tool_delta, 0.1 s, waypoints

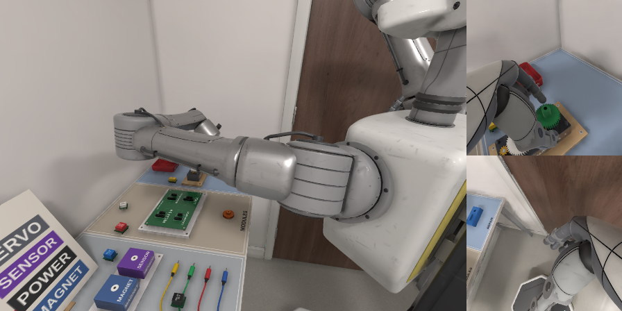R 554 146 691, -63 67 -39, 7 55 83, 104, tips 9 -10 133, 25 112 135, 7 113 135, -11 113 131. L -149 459 897, 15 91 38, 91 1 -40, 31, tips 13 -18 134, 16 -83 135, 6 -47 80, -11 -44 71. Base. Camera 534, 1 44 90, 100 -3 0

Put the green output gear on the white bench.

R499500500499500500500t500500500i500500500m500500500r500500500 L500500499500500500494t501496500i500505500m500500500r500500501 B500499500
